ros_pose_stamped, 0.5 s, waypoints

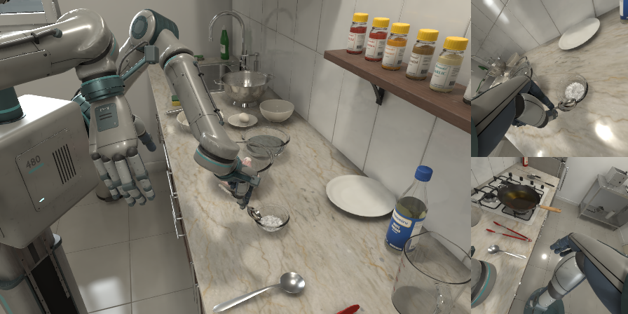R 415 -45 1228, 15 36 -92, 42 -87 -27, 93, tips 15 -10 122, 21 103 119, 4 105 123, -13 105 119, -28 101 98. L 516 178 1008, -3 -2 -100, -18 -98 3, 0, tips 16 -42 123, 17 -57 121, 7 -34 72, -8 -29 64, -17 -31 57. Camera 713 -445 1545, -28 80 -52, 94 33 0
right_pose: {position: {x: 0.4145, y: -0.0451, z: 1.2276}, orientation: {x: -0.960, y: -0.201, z: -0.110, w: 0.164}}
right_gripper: {position: 0.0931}
right_thumb: {thumb_x: 0.0148, thumb_y: -0.0097, thumb_z: 0.1220}
right_index: {index_x: 0.0213, index_y: 0.1034, index_z: 0.1191}
right_middle: {middle_x: 0.0039, middle_y: 0.1051, middle_z: 0.1229}
right_ring: {ring_x: -0.0126, ring_y: 0.1054, ring_z: 0.1195}
right_little: {little_x: -0.0283, little_y: 0.1015, little_z: 0.0984}
left_pose: {position: {x: 0.5163, y: 0.1784, z: 1.0084}, orientation: {x: 0.995, y: -0.093, z: -0.014, w: 0.013}}
left_gripper: {position: 0.0000}
left_thumb: {thumb_x: 0.0156, thumb_y: -0.0417, thumb_z: 0.1231}
left_index: {index_x: 0.0165, index_y: -0.0569, index_z: 0.1212}
left_middle: {middle_x: 0.0065, middle_y: -0.0338, middle_z: 0.0719}
left_ring: {ring_x: -0.0075, ring_y: -0.0289, ring_z: 0.0637}
left_little: {little_x: -0.0170, little_y: -0.0311, little_z: 0.0565}

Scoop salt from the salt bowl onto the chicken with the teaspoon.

right_pose: {position: {x: 0.4147, y: -0.0449, z: 1.2281}, orientation: {x: -0.960, y: -0.201, z: -0.110, w: 0.164}}
left_pose: {position: {x: 0.5300, y: 0.2150, z: 1.0184}, orientation: {x: 0.972, y: -0.141, z: -0.185, w: -0.017}}
left_thumb: {thumb_x: 0.0172, thumb_y: -0.0536, thumb_z: 0.1187}
left_index: {index_x: 0.0174, index_y: -0.0496, index_z: 0.1194}
left_middle: {middle_x: 0.0074, middle_y: -0.0330, middle_z: 0.0702}
left_ring: {ring_x: -0.0079, ring_y: -0.0283, ring_z: 0.0630}
left_little: {little_x: -0.0165, little_y: -0.0311, little_z: 0.0573}
